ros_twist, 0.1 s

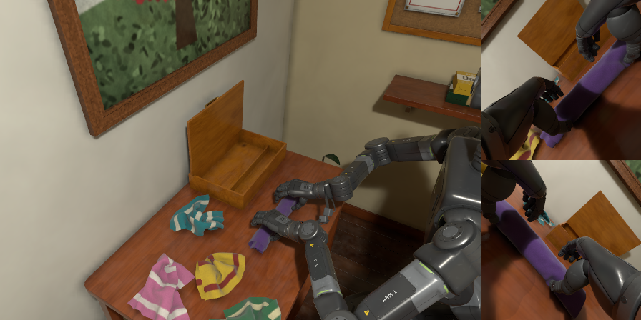R 525 -11 36, 46 -3 -89, 87 23 44, 57, tips 15 11 125, 21 82 126, 3 83 125, -12 83 121, -28 85 109. L 537 139 36, 46 -3 -89, -83 35 -44, 56, tips 15 -11 124, 21 -82 125, 4 -83 126, -12 -83 122, -27 -85 109. Camera 237 894 982, 37 -69 -62, -88 -47 0

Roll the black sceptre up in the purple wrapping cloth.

right_twist: {linear: {x: 0.000, y: 0.000, z: 0.000}, angular: {x: -0.01, y: -0.04, z: 0.00}}
right_gripper: {position: 0.056}
right_thumb: {thumb_x: 0.000, thumb_y: 0.000, thumb_z: 0.000}
right_index: {index_x: 0.000, index_y: 0.000, index_z: 0.000}
right_middle: {middle_x: 0.000, middle_y: 0.000, middle_z: 0.000}
right_ring: {ring_x: 0.000, ring_y: 0.000, ring_z: 0.000}
right_little: {little_x: 0.000, little_y: 0.000, little_z: 0.000}
left_twist: {linear: {x: -0.002, y: 0.004, z: -0.005}, angular: {x: 0.01, y: -0.05, z: 0.00}}
left_gripper: {position: 0.057}
left_thumb: {thumb_x: 0.000, thumb_y: 0.000, thumb_z: 0.000}
left_index: {index_x: 0.000, index_y: 0.000, index_z: 0.000}
left_middle: {middle_x: 0.000, middle_y: 0.000, middle_z: 0.000}
left_ring: {ring_x: 0.000, ring_y: 0.000, ring_z: 0.000}
left_little: {little_x: 0.000, little_y: 0.000, little_z: 0.000}
